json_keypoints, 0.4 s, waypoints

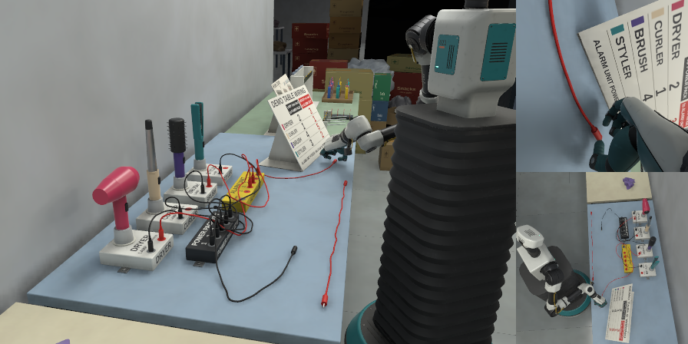R 178 -436 813, -37 -42 -83, 74 -67 0, 14, tips 18 26 106, 18 68 108, 6 43 74, -10 40 66, -21 39 59. Base. Camera 994 1087 1379, -29 -90 -34, -95 30 0
{"arm": {"points": [222.7, -386.1, 912.2, 165.4, -424.5, 812.5, 190.8, -447.5, 812.7], "thumb": [17.5, 26.3, 106.3], "index": [17.5, 67.9, 107.5], "middle": [6.1, 43.3, 73.8], "ring": [-10.0, 40.0, 66.2], "little": [-21.5, 39.1, 59.4]}, "base": [0.0, 0.0, 0.000]}

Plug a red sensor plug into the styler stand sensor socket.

{"arm": {"points": [225.6, -386.3, 900.9, 168.7, -425.0, 801.1, 193.9, -447.7, 801.3], "thumb": [17.5, 26.2, 106.3], "middle": [5.8, 43.5, 73.3], "ring": [-10.0, 40.0, 66.4], "little": [-21.0, 38.8, 59.1]}, "base": [0.1, 0.1, 0.000]}
